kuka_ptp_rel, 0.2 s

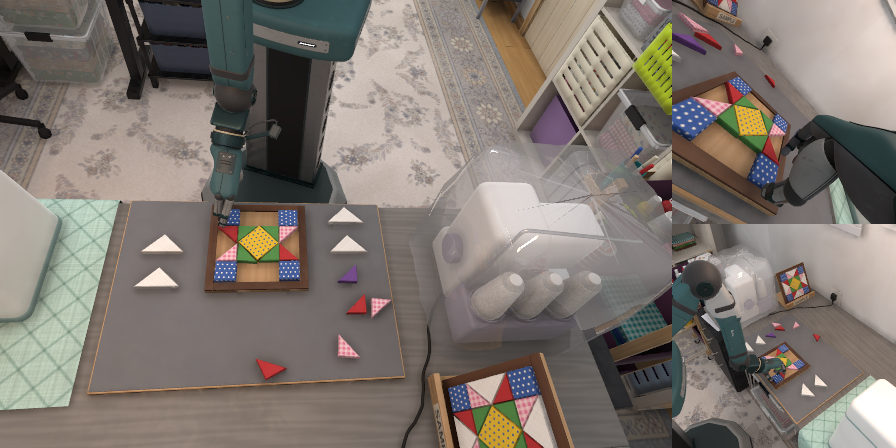R joints -4 46 136 -46 -7, 494 44 59, 14 -7 -99, 98 18 12, 31, tips 15 15 125, 15 78 126, 6 44 74. Torso joints 642. Base. Camera 937 280 782, -56 -1 -83, -23 96 14

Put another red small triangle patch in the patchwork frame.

PTP_REL {A1 -0.99, A2 -1.22, A3 0.09, A4 1.04, A5 -0.04}
GRIP(24.6)
SET_thumb({thumb_x 0.0, thumb_y 5.3, thumb_z 0.0})
SET_index({index_x 0.1, index_y -6.5, index_z 0.0})
